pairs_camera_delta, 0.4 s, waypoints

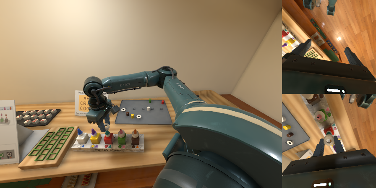R -170 151 447, 0 85 53, -23 51 -83, 31. L -318 209 113, 0 85 52, -67 39 -63, 110. Base. Head -48 31. Camera 517, 0 -85 -52

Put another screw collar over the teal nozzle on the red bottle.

R: position x=+0 y=+3 z=+2 rotation rx=+0.0 ry=+0.1 rz=+0.1 grip=-31 | L: position x=+0 y=+0 z=+0 | base forward=+0 left=+0 turn_left=+0.0
